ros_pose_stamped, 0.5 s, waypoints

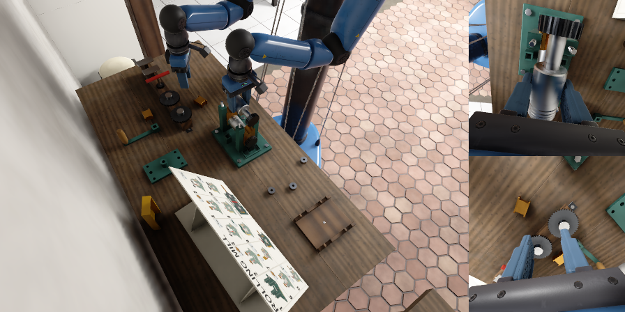R 441 -216 191, 1 0 -100, 82 58 0, 41. L 418 2 195, 1 -1 -100, 95 -31 1, 43. Base. Camera 909 390 880, -41 -34 -85, -62 78 -1
right_pose: {position: {x: 0.4412, y: -0.2165, z: 0.1913}, orientation: {x: 0.461, y: 0.887, z: 0.001, w: 0.002}}
right_gripper: {position: 0.0409}
left_pose: {position: {x: 0.4177, y: 0.0022, z: 0.1946}, orientation: {x: 0.811, y: 0.585, z: 0.001, w: 0.006}}
left_gripper: {position: 0.0426}
base: {forward: 0.0000, left: 0.0000, turn_left: 0.000}

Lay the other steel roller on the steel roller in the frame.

right_pose: {position: {x: 0.4405, y: -0.2159, z: 0.1917}, orientation: {x: 0.461, y: 0.887, z: 0.001, w: 0.003}}
left_pose: {position: {x: 0.4175, y: 0.0020, z: 0.1845}, orientation: {x: 0.811, y: 0.586, z: 0.000, w: 0.001}}
left_gripper: {position: 0.0326}
base: {forward: 0.0003, left: 0.0001, turn_left: 0.000}
